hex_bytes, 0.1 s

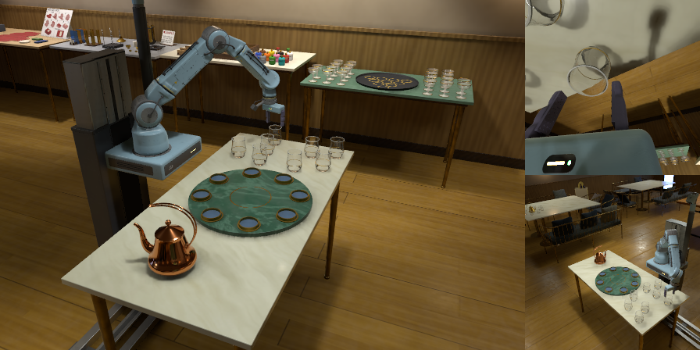R 34 712 1899, 0 100 1, -79 0 62, 72. Base. Camera 827, 0 47 88, 100 0 0

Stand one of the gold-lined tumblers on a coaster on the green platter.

8037E2868800800800000800800800
